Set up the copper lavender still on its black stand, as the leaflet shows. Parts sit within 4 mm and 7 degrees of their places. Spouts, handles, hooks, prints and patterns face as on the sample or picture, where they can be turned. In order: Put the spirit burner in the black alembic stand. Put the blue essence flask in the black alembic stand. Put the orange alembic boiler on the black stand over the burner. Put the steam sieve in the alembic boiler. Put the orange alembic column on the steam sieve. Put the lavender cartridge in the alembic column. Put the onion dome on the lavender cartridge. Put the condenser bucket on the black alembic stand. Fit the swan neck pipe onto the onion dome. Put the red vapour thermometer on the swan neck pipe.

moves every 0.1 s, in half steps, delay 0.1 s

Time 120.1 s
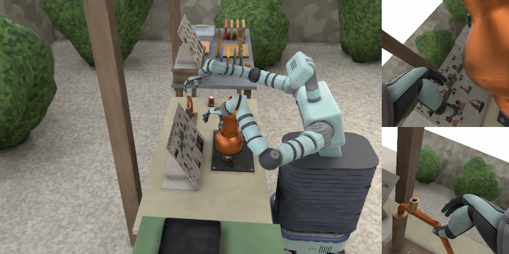C535 R490748696478589460403484517032t513517604i518562605m504562605e592734723 L520731588484598507585517450061t512497604i518424605m503424605e575725512

R503522500t500504500i500497500m500495500
R503512500i500497500m500495500
Rt500504500i500497500m500495500
Rt500504500i500497500m500495500
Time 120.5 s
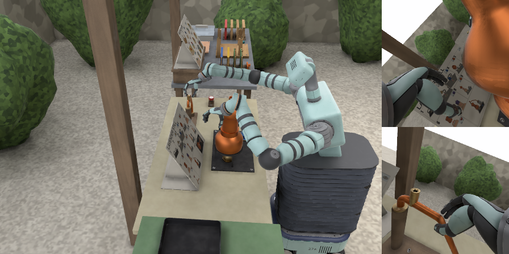C535 R490753697478589460403484517022t513522604i518558605m504556605e593737724 L520731588484598507585517450061t512497604i518424605m503424605e575725512

Ri500497500m500495500
R503498500t500504500i500497501m500495500
Rt500504500i500497501m499500500
Rt500499500i500496500
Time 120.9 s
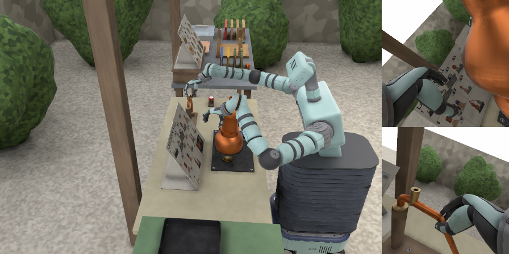C535 R490753697478589460403484517015t513525604i518555605m504551606e593738724 L520731588484598507585517450061t512497604i518424605m503424605e575725512

Ri500494500m500500499
Ri500494500
R503496497t500508498i499497499m500497499
Rt501515496i499495497m500495498
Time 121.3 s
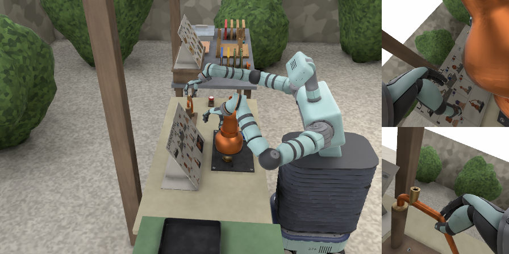C535 R490754697478589460403484517014t513524605i518550606m503551605e593738724 L520731588484598507585517450061t512497604i518424605m503424605e575725512

Rt502520494i499492496m500494498
Rt502517494i500491496
hold
hold
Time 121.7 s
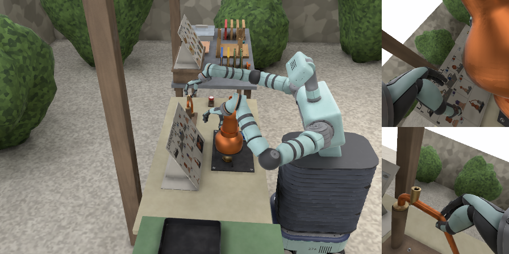C535 R490754697478589460403484517011t513527604i518551605m503551605e593738724 L520731588484598507585517450061t512497604i518424605m503424605e575725512

Rt501515495
hold
hold
R503494497
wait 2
R503494500
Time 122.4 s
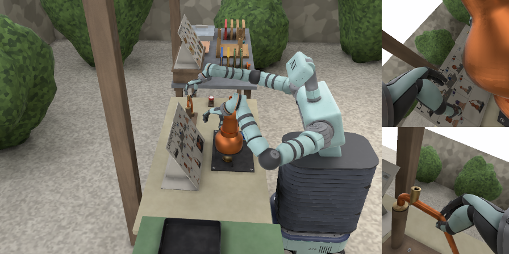C535 R490754696478589460403484517011t513527604i518551605m503551605e593738724 L520731588484598507585517450061t512497604i518424605m503424605e575725512

hold
R504490499
R504484499
R506478497
R506472494
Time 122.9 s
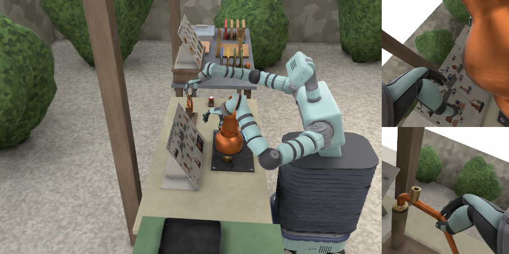C535 R490752696478589460403484517011t513527604i518551605m503551605e593737724 L520731588484598507585517450061t512497604i518424605m503424605e575725512

R512464489
R519456482
R525450474
R533446465t502515495m501493497
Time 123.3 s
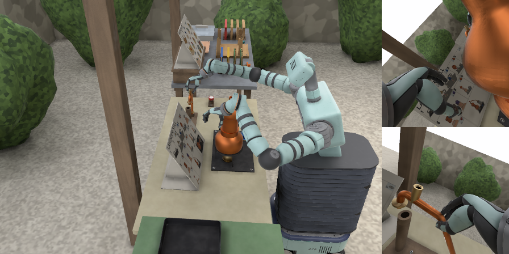C535 R493744694478589461403484517011t513527604i518551605m503551605e594734725 L520731588484598507585517450061t512497604i518424605m503424605e575725512

R541442456
R548438449
R552434442
R554432440
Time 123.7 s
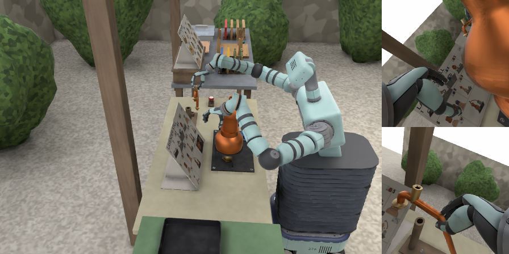C535 R502732683478589461403483517011t513527604i518550605m504550605e596728727 L520731588484598507585517450061t512497604i518424605m503424605e575725512

R555432439
R557432438
R557432438
R555434439500498500500
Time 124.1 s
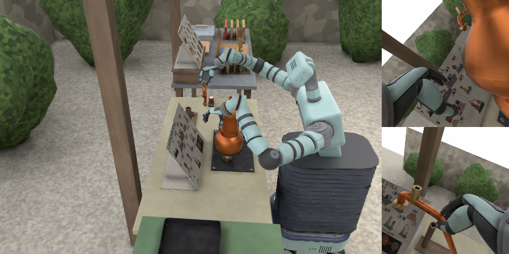C535 R514718670478589461403483517011t513527604i518550605m504550605e596720727 L520731588484598507585517450061t512497604i518424605m503424605e575725512

R557434438
R557434438
R557436438
R558440436
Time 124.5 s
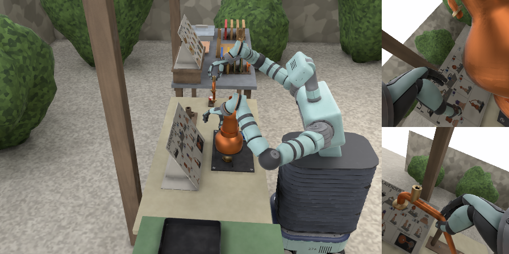C535 R526704656478589461403483516011t513527604i518550605m504550605e595710723 L520731588484598507585517450061t512497604i518424605m503424605e575725512

R557444438
R552450442
R549460447500498500500
R545470454 L503496500
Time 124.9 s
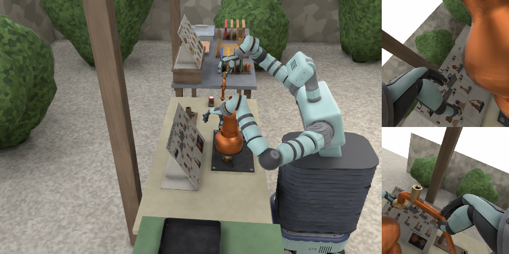C535 R538693643478589461403483516011t513527604i518550605m504550605e594699716 L520731587484598507585517450061t512497604i518424605m503424605e575725512

R535482464
R525492474
R519500482
R513504490
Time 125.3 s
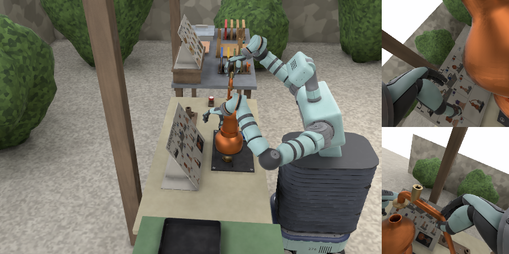C535 R544691635478589461403483516011t513527604i518550605m504550605e594693712 L520731587484598508585517451061t512497604i518424605m503424605e575725512

R507504496
R504502499
hold
hold
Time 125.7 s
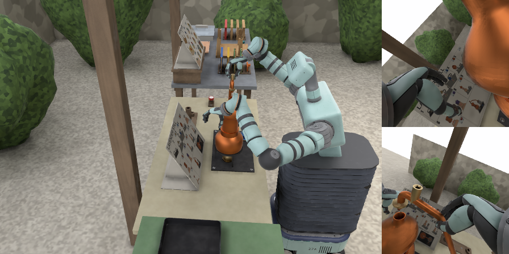C535 R545692634478589461403483516011t513527604i518550605m504550605e594693711 L520731587484598508585517450061t512497604i518424605m503424605e575725512

hold
hold
hold
R503498503
Ri499492497m500493496
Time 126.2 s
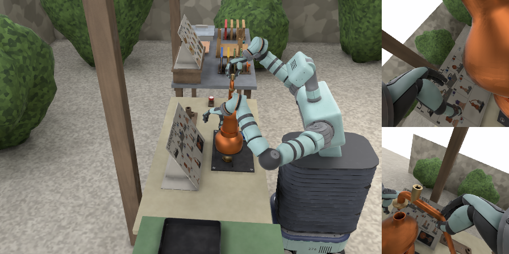C535 R545692634478589461403483515011t513527604i518550605m504550605e594693712 L520731587484598508585518450061t512497604i518424605m503424605e575725512

hold
hold
R503500500506500497500
R501506499509500495500
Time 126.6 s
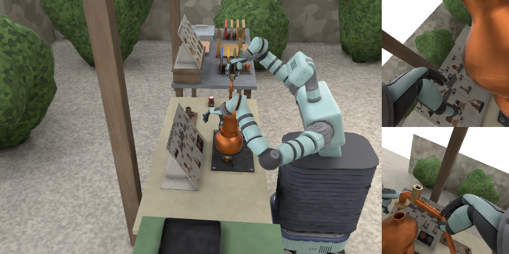C535 R545693634478589461403483516011t514527604i518551605m504550604e594693712 L520731587484598508585517450061t512497604i518424605m503424605e575725512

R501504499509500495500
R503502500506500497500
R503500500503500500500
hold
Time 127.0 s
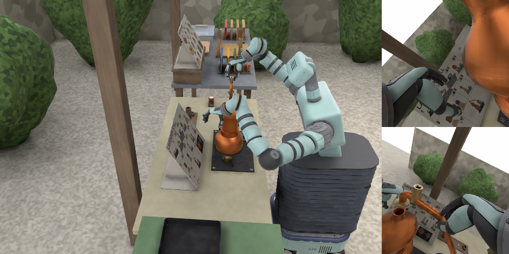C535 R545695634482592466402486515011t514527604i518551605m504550604e593692710 L520731587484598508585517451061t512497604i518424605m503424605e575725512

hold
R503506500500494500500
R503516500499490499500
R501520501497492500500
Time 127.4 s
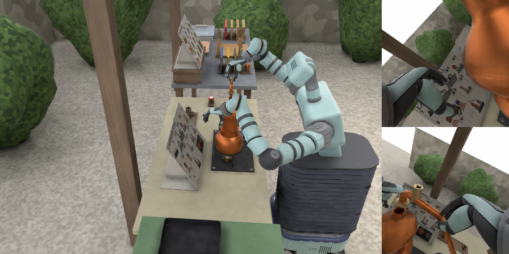C535 R545696634482592466402486513011t514527604i518551605m504550604e593693711 L520731587484598508585518450061t512497604i518424605m503424605e575725512

R501518501
R503514500500500500500
R504510499
R503504500
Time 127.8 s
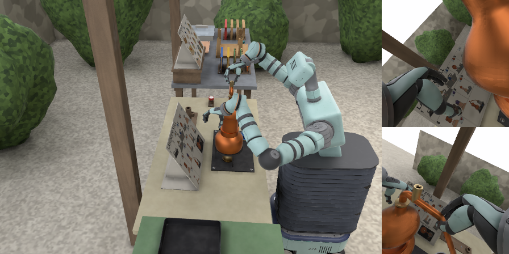C535 R545701634483592465401486510011t514527604i518551605m504550604e592696713 L520731588484598507585517450061t512497604i518424605m503424605e575725512

hold
R503498500
hold
R503498500t500512496i500494498m500495498
Rt500504499i500498499m500498499
Rt500499500i500501500m500501500
R503496500t500499500i500501500m500501500
R503492500t500498500i500502500m500502500
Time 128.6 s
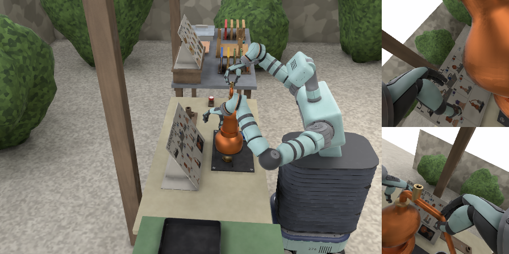C535 R545701634484592465401486510013t514526604i518552605m504551604e592697713 L520731587484598508585518450061t512497604i518424605m503424605e575725512

R503478500t500498500i500502500m500502500
R503464503t500494500i500506500m500506500
R501464507t499489500i500511501m500512501
R500472514t499485500i500516501m500516501
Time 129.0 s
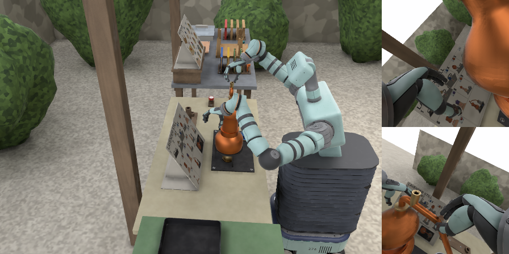C535 R545697634484592465401486510021t514522605i518556605m504555605e593695712 L520731587484598508585518450061t512497604i518424605m503424605e575725512

R499490531t499484500i500517500m500518500
R496508551501502499500
R493526571501504499500
R490542582501504499500
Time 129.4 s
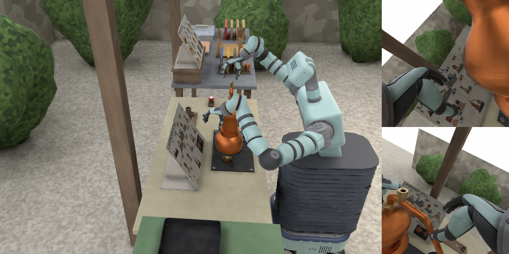C535 R544696643484592465401487510056t513505605i518574605m504574605e595695716 L520731587484598508585518450061t512497604i518424605m503424605e575725512

R489550587503504497500
R491554589503504497500
R489556587503506497500
R488556586504506496500
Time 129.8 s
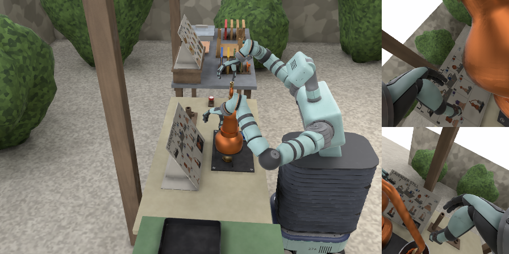C535 R541709663484593467402488513059t513504605i518575605m504575605e604705729 L520731588484598508585518450061t512497604i518424605m503424605e575725512

R489558585504506496500
R489558585503506494500
R489558585504506496500
R489560585504506496500
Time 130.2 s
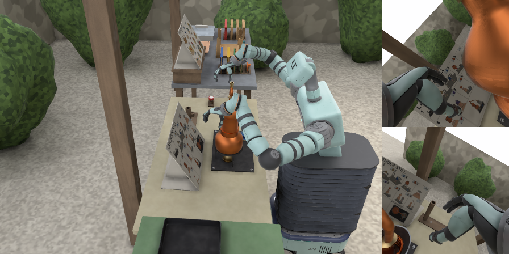C535 R538722682486594470402491517059t513504605i518575605m504575605e616712738 L520731588484598508585518450061t512497604i518424605m503424605e575725512

R490560582504508496500
R490560582504508496500
R488560583504506496500
R490562582503506497500
